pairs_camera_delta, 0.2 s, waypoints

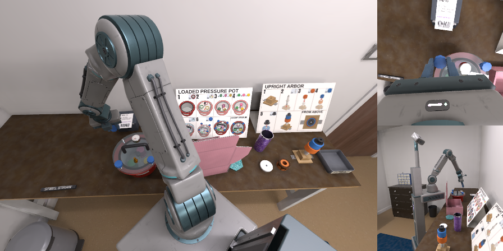R -354 11 769, -10 39 92, 95 -24 20, 31. Base. Head -47 50. Camera 821, 1 -64 -77

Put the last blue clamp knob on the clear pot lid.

position x=+10 y=+2 z=-8 rotation rx=-6.5 ry=-6.1 rz=-16.4 grip=-31 | base forward=+0 left=+0 turn_left=+0.0
